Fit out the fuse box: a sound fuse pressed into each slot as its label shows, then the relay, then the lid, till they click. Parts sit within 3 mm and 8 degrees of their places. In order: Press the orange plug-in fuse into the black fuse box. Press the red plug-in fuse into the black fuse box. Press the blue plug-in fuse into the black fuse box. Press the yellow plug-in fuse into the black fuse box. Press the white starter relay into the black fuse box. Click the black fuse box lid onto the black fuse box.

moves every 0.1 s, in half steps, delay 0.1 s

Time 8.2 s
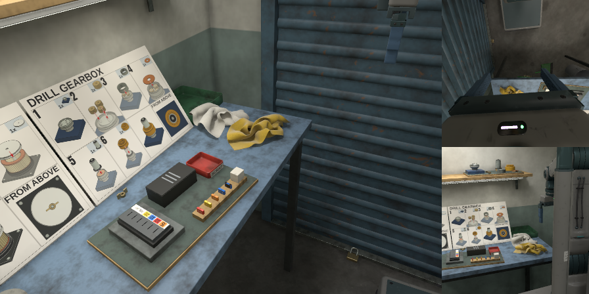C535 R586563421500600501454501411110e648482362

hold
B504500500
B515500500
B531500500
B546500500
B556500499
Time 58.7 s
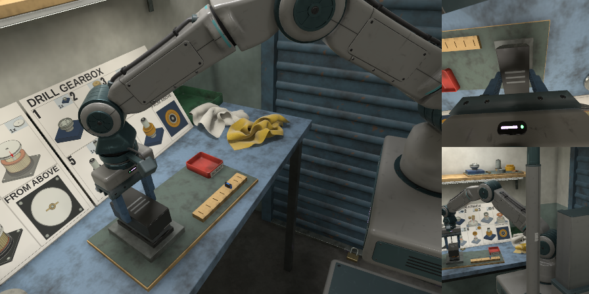C535 R448620371502600503438504422057e527526375

R502508506
R501506508
R502508506496500502500
R502508502494500504500
R502504500496500504500
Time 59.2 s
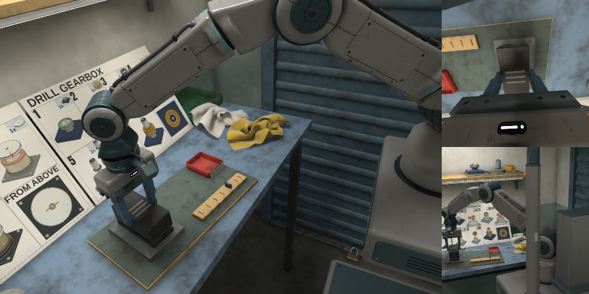C535 R448622372501600501438502422057e527526375

hold
hold
hold
R500514500
R500526498
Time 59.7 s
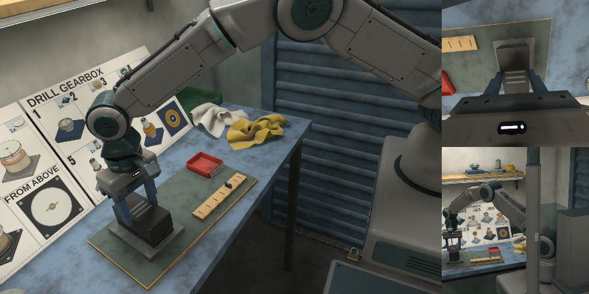C535 R448623372500600500438500422057e527525376

R500524500
R500522500
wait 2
R500510500
R500498500
R500496500
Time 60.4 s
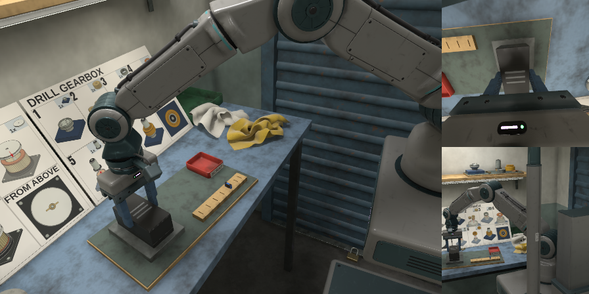C535 R448623372500600499438499422057e527526377

hold
hold
R500496500502500500523
R500498500
hold
R502498500500500498500
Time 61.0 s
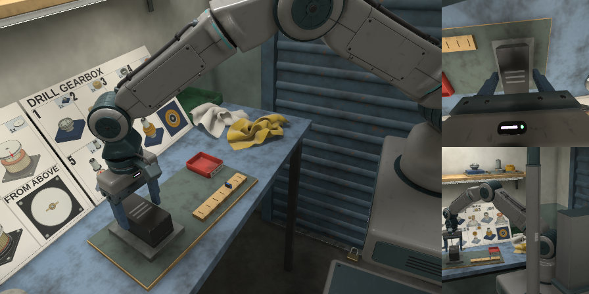C535 R448623371499600500438499422080e527525376

R502484500
R502464500
R508440501
R520424501
R544420503
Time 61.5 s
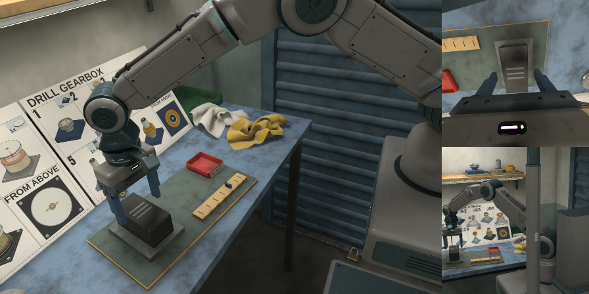C535 R449615371500600500438500422080e531520377

R564426502
R570440503
R560454502
R542472501
R526484500
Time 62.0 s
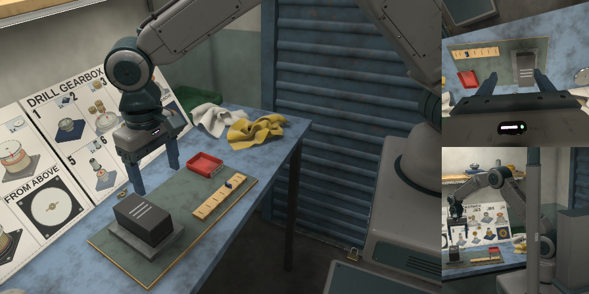C535 R463599372499600500438500422080e545505377

R512494501
R504496500
hold
hold
hold
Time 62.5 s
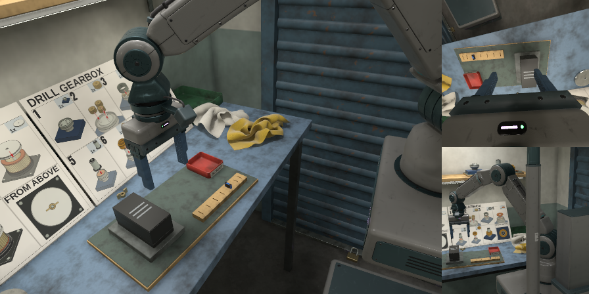C535 R466598372500600500438500422080e546504377

hold
hold
hold
hold
hold
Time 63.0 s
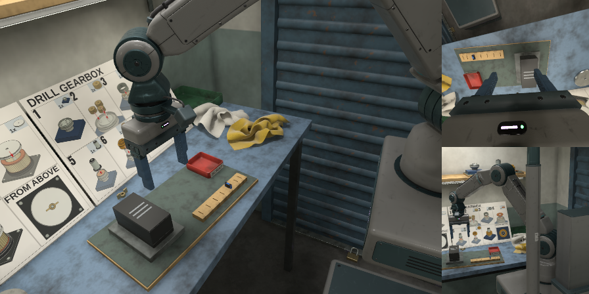C535 R466598372500600500438500422080e546504377

done
